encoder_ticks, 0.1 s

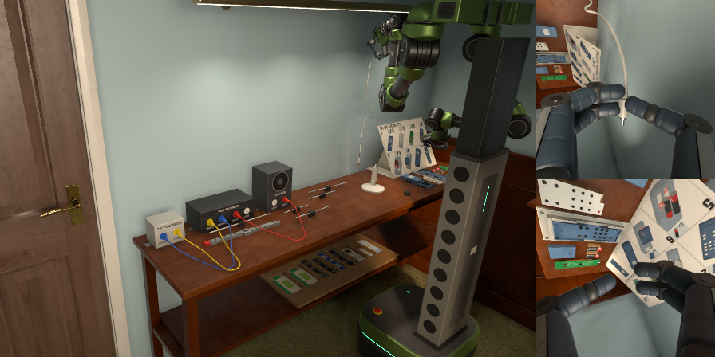R joints -19 -41 135 -39 -111 -1, 266 -312 204, 54 -43 -72, 81 51 30, 20, tips 0 -19 130, 12 18 131, -12 18 130. L joints -40 44 134 -29 -112 -156, 497 -66 648, 41 -34 -85, 91 13 39, 1, tips 0 8 126, 12 -9 130, -12 -12 131. Torso joints 789. Base. Camera -836 1641 820, 73 -58 -37, -61 -79 2
1830,1585,3578,1605,781,2035,20,0,-19,130,12,18,131,-12,18,130,1589,2553,3568,1717,777,276,1,0,8,126,12,-9,130,-12,-12,131,789,0,0,2048

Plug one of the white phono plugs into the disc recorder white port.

1829,1584,3579,1605,781,2036,20,0,-19,130,12,18,131,-12,18,130,1588,2554,3569,1715,777,275,0,0,-13,108,12,11,116,-12,10,116,789,-1,0,2049
